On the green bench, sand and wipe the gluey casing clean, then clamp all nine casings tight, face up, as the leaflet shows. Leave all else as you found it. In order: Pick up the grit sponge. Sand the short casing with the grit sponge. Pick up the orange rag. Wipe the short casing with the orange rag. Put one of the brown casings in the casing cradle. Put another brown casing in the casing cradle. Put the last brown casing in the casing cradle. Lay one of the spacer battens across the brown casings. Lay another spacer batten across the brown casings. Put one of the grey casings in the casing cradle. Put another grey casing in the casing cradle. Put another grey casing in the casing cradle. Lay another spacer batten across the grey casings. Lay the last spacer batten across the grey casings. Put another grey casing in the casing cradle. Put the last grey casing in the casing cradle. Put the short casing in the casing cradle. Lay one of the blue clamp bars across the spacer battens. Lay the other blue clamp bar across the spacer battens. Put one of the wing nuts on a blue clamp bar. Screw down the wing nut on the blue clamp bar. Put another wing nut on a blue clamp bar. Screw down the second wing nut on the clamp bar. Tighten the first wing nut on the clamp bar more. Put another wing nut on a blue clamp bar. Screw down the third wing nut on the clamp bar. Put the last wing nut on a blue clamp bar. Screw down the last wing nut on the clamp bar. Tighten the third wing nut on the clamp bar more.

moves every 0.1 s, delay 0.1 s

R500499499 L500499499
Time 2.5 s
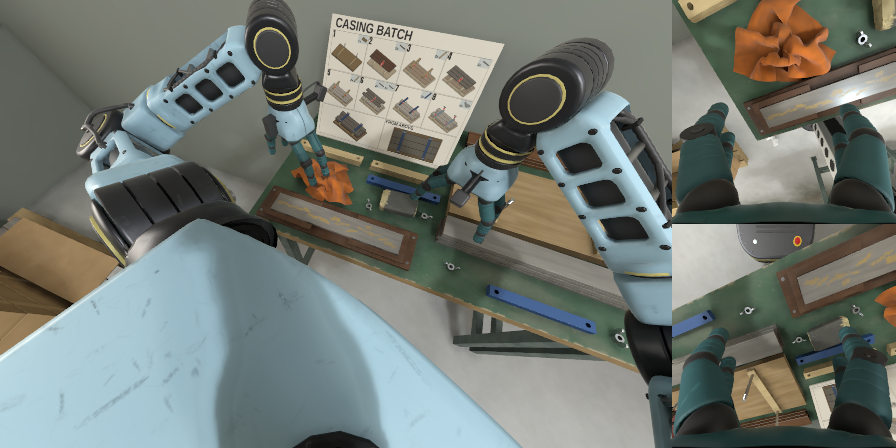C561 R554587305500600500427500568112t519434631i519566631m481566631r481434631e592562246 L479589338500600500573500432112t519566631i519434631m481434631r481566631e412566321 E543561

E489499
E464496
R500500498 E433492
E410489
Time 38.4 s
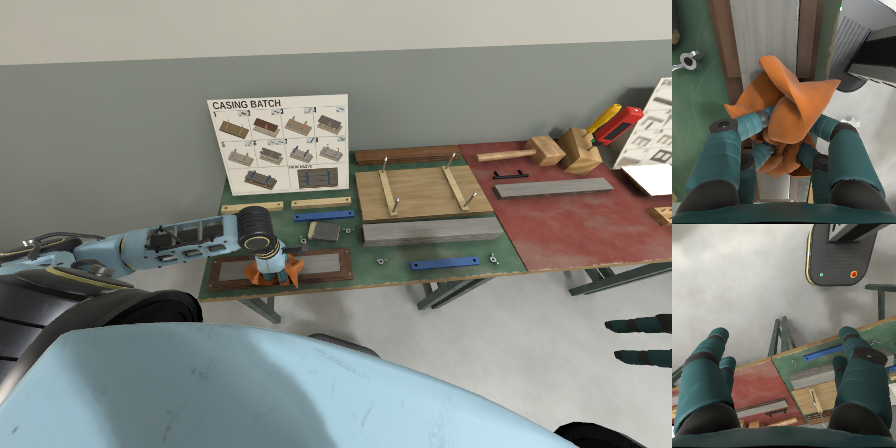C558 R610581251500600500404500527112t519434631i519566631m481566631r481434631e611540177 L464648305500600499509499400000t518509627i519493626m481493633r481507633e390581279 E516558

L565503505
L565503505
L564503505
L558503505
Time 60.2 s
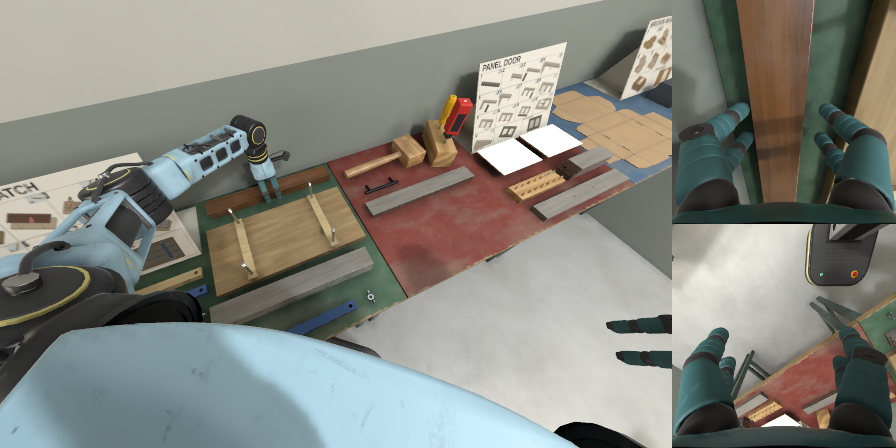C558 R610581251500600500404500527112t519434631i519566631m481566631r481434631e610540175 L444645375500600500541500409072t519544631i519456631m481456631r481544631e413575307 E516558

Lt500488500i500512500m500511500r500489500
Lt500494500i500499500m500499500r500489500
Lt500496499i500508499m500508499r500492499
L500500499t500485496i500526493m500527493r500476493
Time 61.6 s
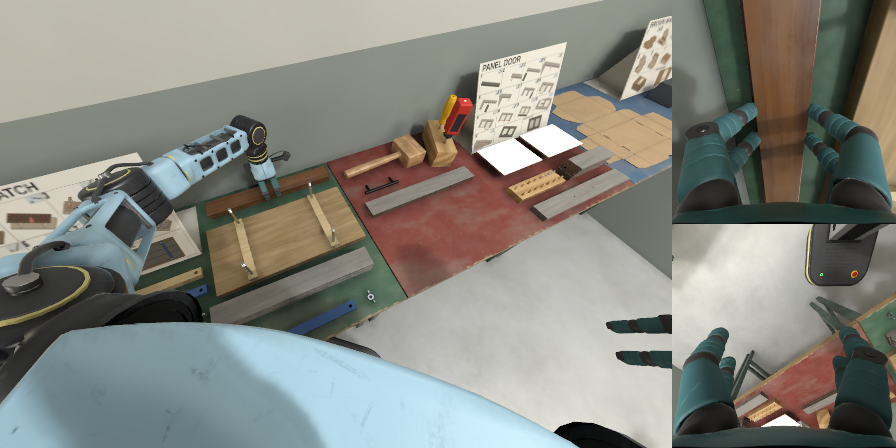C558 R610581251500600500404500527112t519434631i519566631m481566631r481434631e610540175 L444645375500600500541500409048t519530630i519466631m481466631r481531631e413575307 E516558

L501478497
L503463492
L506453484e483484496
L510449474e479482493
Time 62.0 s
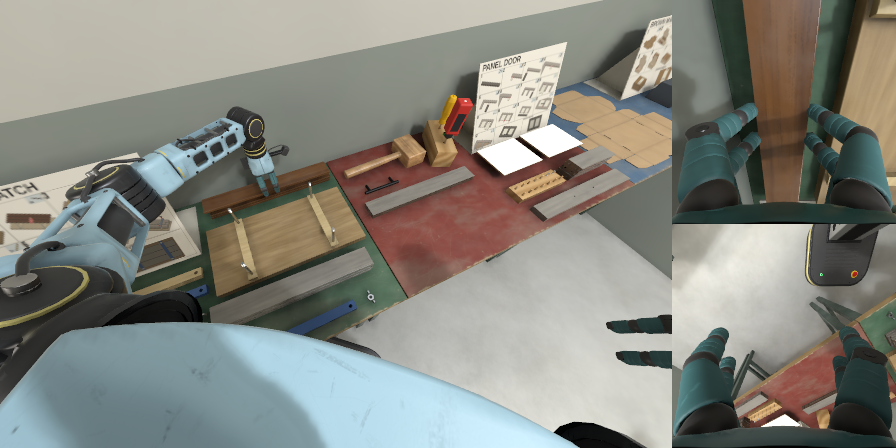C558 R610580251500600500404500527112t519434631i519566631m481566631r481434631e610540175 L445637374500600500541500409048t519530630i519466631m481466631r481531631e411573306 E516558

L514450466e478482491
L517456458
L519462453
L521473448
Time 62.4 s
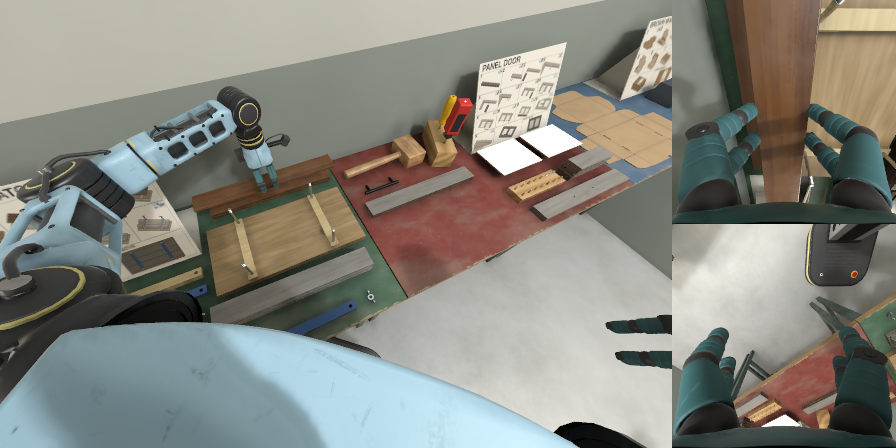C558 R610581251500600500404500527112t519434631i519566631m481566631r481434631e610540175 L450621362500600501541501409048t519530630i519466631m481466631r481531631e402567303 E516558

L523483444
L524494441
L524500440
L524504441
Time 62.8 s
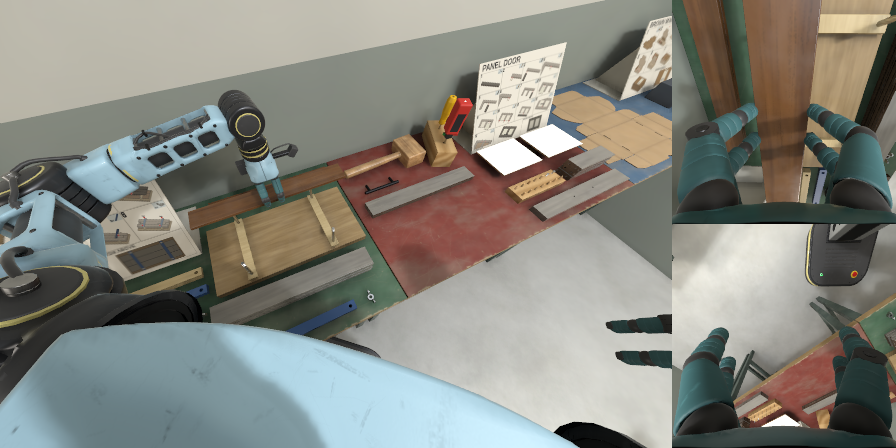C558 R610581251500600500404500527112t519434631i519566631m481566631r481434631e610540176 L458615344500600501541501409048t519530630i519466631m481466631r481531631e397565298 E516558

L523507444
L519515454
L514524466
L508533479
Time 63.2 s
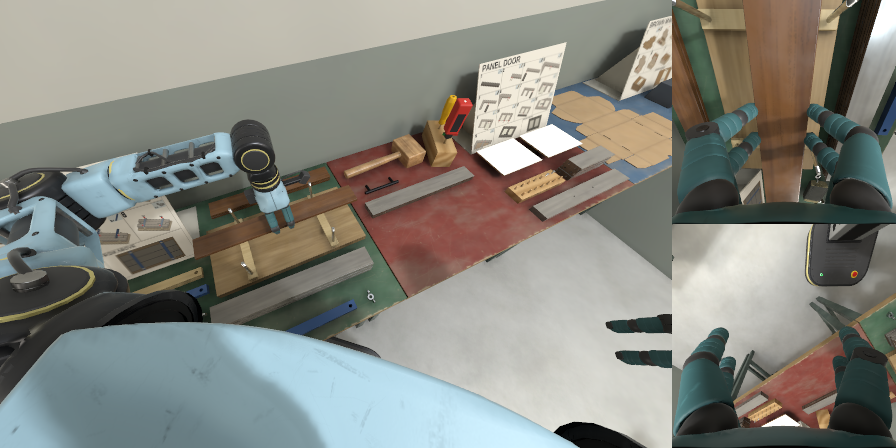C558 R610581251500600500404500527112t519434631i519566631m481566631r481434631e610540176 L465619326500600501541501409048t519530630i519466631m481466631r481531631e395566296 E516558

L504537488
L502534493
L501528495
L500517497
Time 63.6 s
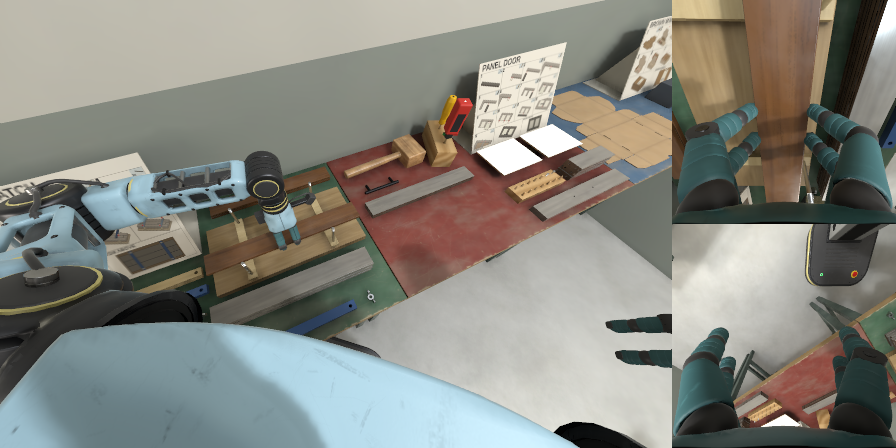C558 R610581251500600500404500527112t519434631i519566631m481566631r481434631e610540176 L467631322500600500541500409048t519530630i519466631m481466631r481531631e396571295 E516558

hold
hold
hold
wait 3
L501507497e501500501
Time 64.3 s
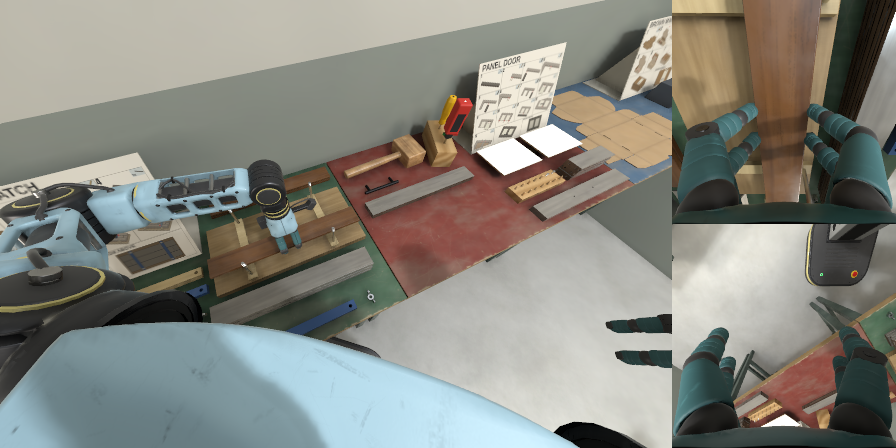C558 R610581251500600500404500527112t519434631i519566631m481566631r481434631e610540176 L467635322500600500541500409048t519530630i519466631m481466631r481531631e396572295 E516558

L502515495e503503501
L502519494
L501518495t500481495i500534489m500533489r500469489
L501511496t500493499i500512498m500512498r500489498
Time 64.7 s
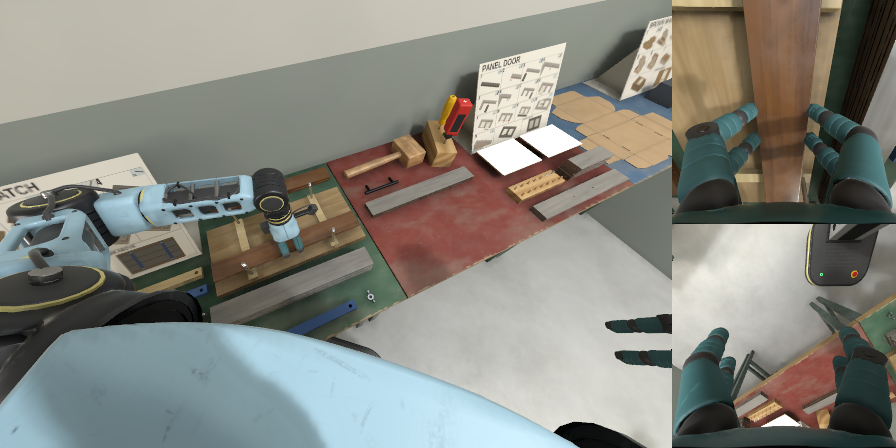C558 R610581251500600500404500527112t519434631i519566631m481566631r481434631e610540176 L468640321500600500541500409048t519530630i519466631m481466631r481531631e397573295 E516558

L500505497t500501500i500499500m500499500r500501500
Lt500503500i500497500m500497500r500503500
Lt500505500i500495500m500495500r500505500
Lt500507500i500494500m500494500r500508500
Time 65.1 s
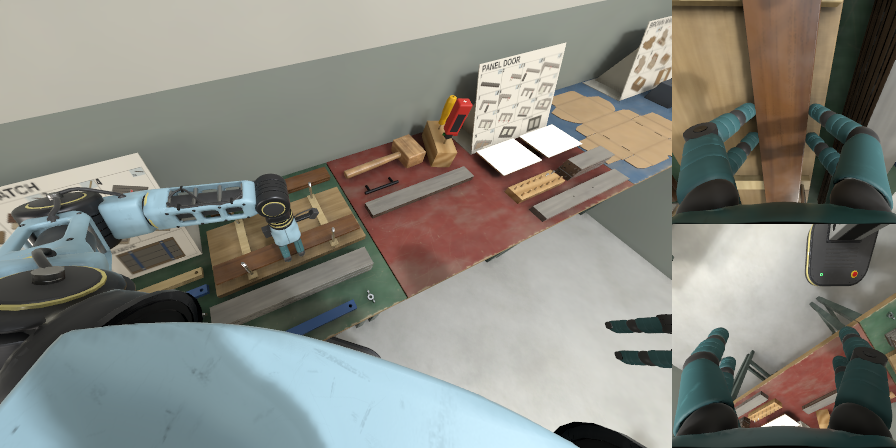C558 R610581251500600500404500527112t519434631i519566631m481566631r481434631e610540176 L468642320500600500541500409054t519533630i519463631m481463631r481533631e397574295 E516558

Lt500506501r500506500
L499500500i500499500m500499500
Li500501500m500501500
Li500502500
hold
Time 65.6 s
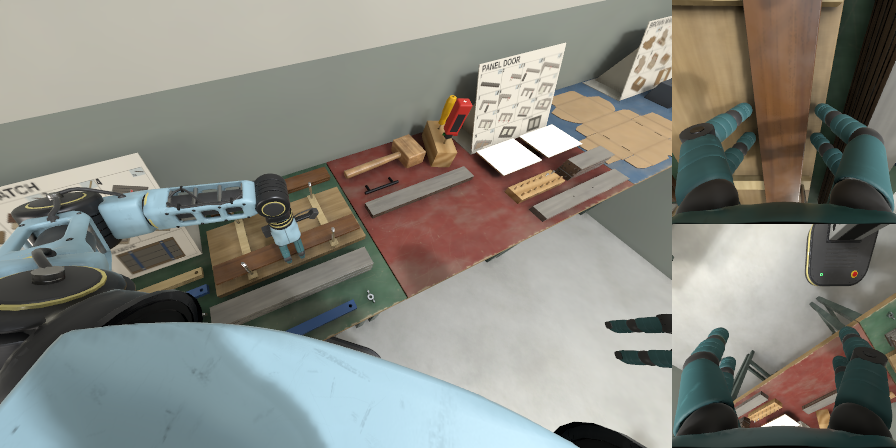C558 R610581251500600500404500527112t519434631i519566631m481566631r481434631e610540176 L468642320500600500541500409064t519540631i519460631m481460631r481539631e397574295 E516558

Lm500501500
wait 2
L499489500
L498479502t500504500i500496500m500496500r500505500
L493475514
L488480528i500496500
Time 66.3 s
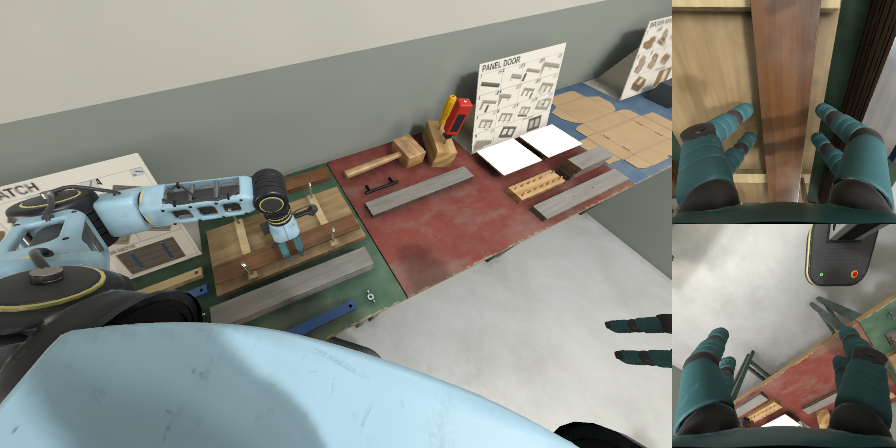C558 R610581251500600500404500527112t519434631i519566631m481566631r481434631e610540176 L468638321500600500541500409066t519542631i519459631m481459631r481541631e397573295 E516558

L482487544
L477492555500500501500
L474494561
L474494562
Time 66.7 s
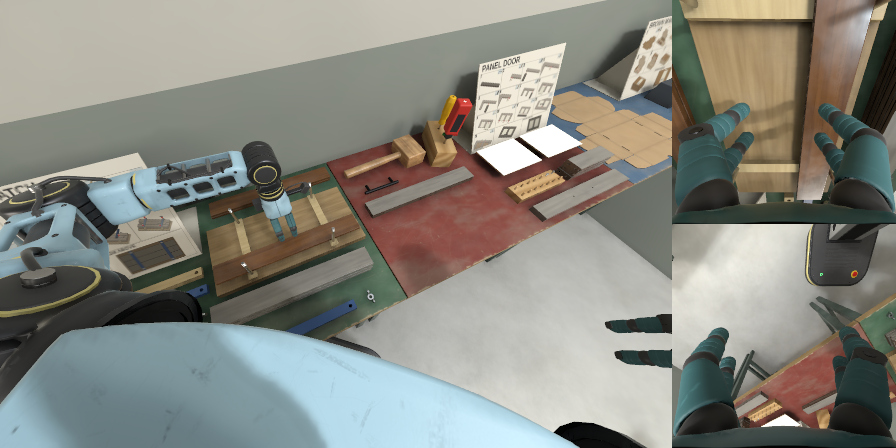C558 R610581251500600500404500527112t519434631i519566631m481566631r481434631e610540176 L462633336500600499541500409071t519544631i519456631m481457631r481544631e397570296 E516558

L474494562
L474495562
L474495562502500500500
L475495559
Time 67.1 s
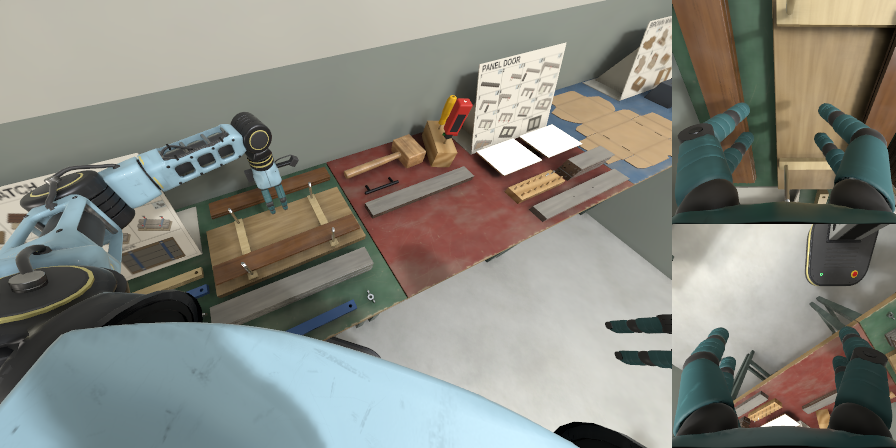C558 R610581251500600500404500527112t519434631i519566631m481566631r481434631e610540176 L453632358500600499541499409071t519544631i519456631m481457631r481544631e401570301 E516558

L479496549e522496518
L484497536
L491498521
hold
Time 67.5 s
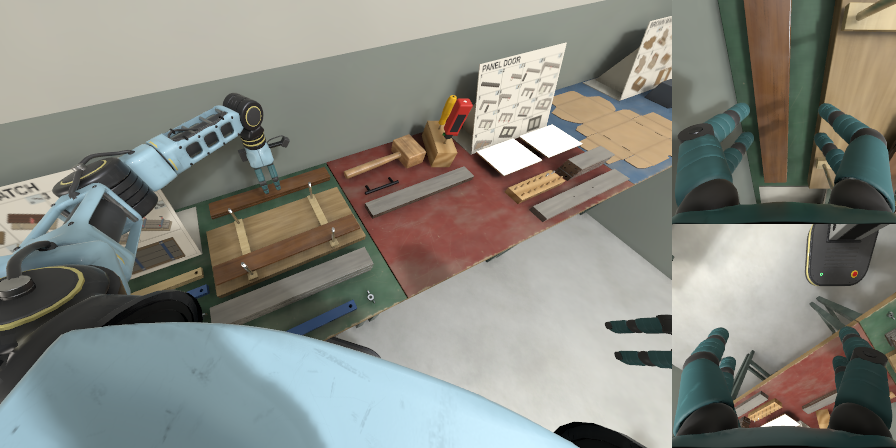C558 R610581251500600500404500527112t519434631i519566631m481566631r481434631e610540175 L446630374500600499541499409071t519544631i519456631m481456631r481544631e409570307 E516558

hold
hold
hold
hold
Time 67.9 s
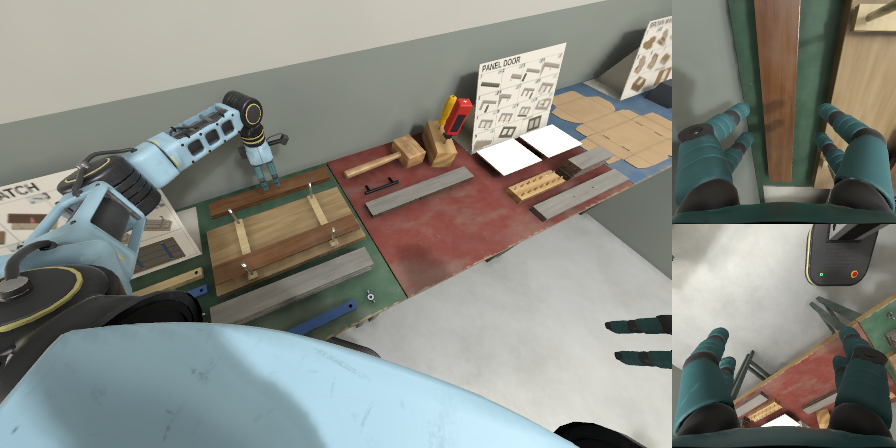C558 R610581251500600500404500527112t519434631i519566631m481566631r481434631e610540175 L445630376500600500541501409071t519544631i519456631m481456631r481544631e410570308 E516558

hold
L499508499t500502500i500498500m500498500r500502500
L499516499
L500525499
L500529499500499500500
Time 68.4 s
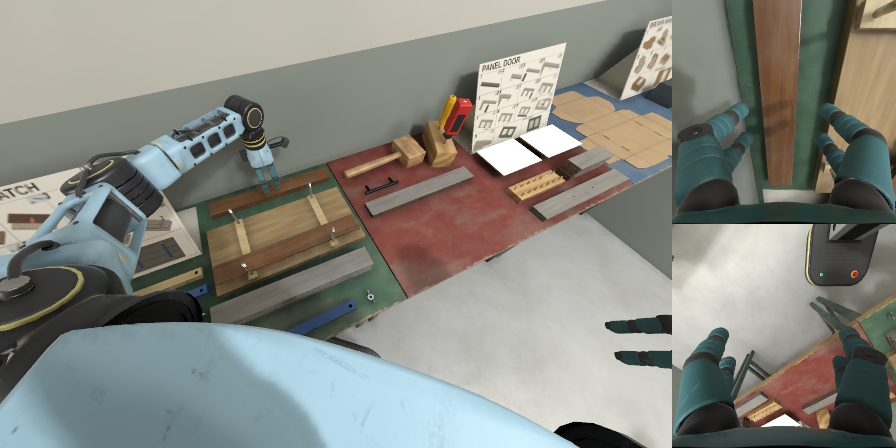C558 R610581251500600500404500527112t519434631i519566631m481566631r481434631e610540175 L445634376500600500541500409074t519545631i519455631m481455631r481545631e411570308 E516558

L500529499
L500526499
L499522499
L499519499
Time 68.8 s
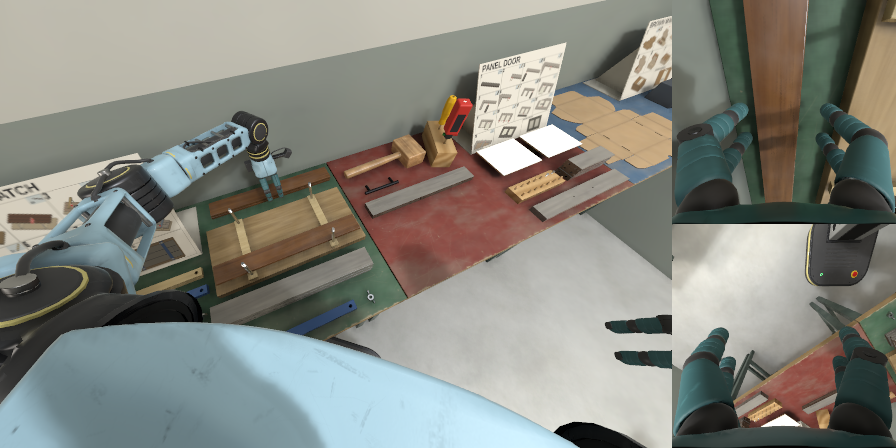C558 R610581251500600500404500527112t519434631i519566631m481566631r481434631e610540175 L445644376500600500542500409075t519545631i519455631m481455631r481546631e413574308 E516558

L500512499
hold
L500501499
Lt500494500i500506500m500506500r500493500
